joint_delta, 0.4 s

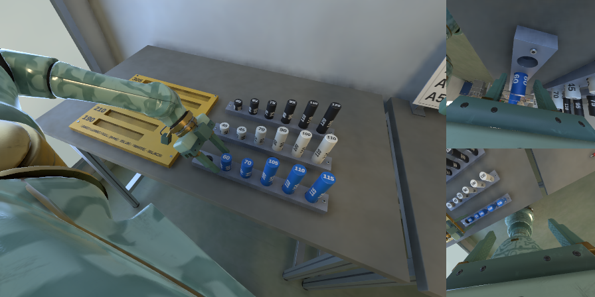R joints 139 29 -93 101 -95 123 -148, 399 -100 354, 0 0 -100, 0 -100 0, 110. L joints 93 85 -111 128 119 -39 -43, 372 234 44, 18 -68 -71, 97 25 0, 56. Torso joints 291. Base. Head 38 52. Camera 145 46 469, 49 38 -79, 61 -79 0

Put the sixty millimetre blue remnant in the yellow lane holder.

L493487497499481517509483 B500500500 E500500
